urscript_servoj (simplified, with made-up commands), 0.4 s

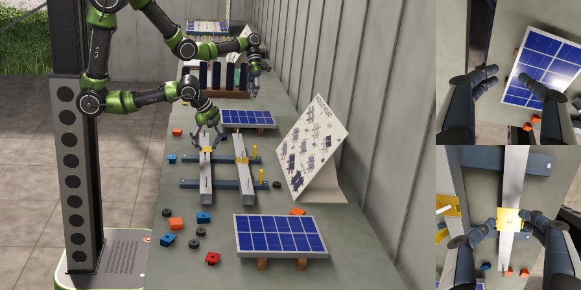R joints 4 -18 125 11 -68 164, 411 -225 119, 0 0 -100, -98 -20 0, 40, tips 0 -29 145, 12 25 146, -12 31 147. L joints 21 34 64 40 -102 88, 643 364 143, 0 0 -100, 20 -98 0, 33, tips 0 26 145, 12 -25 147, -12 -25 147. Torso joints 725. Base. Camera 365 -1835 845, 5 91 -41, 100 -3 5
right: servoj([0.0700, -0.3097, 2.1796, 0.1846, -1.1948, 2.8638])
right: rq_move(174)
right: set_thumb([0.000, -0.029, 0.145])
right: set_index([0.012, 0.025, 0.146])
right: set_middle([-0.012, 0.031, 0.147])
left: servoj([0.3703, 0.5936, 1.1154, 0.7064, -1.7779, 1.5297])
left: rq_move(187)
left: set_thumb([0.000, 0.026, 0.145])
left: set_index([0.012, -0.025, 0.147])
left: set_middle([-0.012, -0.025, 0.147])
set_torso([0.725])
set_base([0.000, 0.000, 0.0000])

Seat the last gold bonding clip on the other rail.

right: servoj([0.0704, -0.3119, 2.1648, 0.1870, -1.1779, 2.8591])
right: rq_move(209)
right: set_thumb([0.000, -0.020, 0.143])
right: set_index([0.012, 0.022, 0.145])
right: set_middle([-0.012, 0.020, 0.145])
left: servoj([0.3701, 0.5941, 1.1144, 0.7062, -1.7776, 1.5296])
left: set_thumb([0.000, 0.026, 0.146])
set_base([0.000, 0.000, 0.0001])
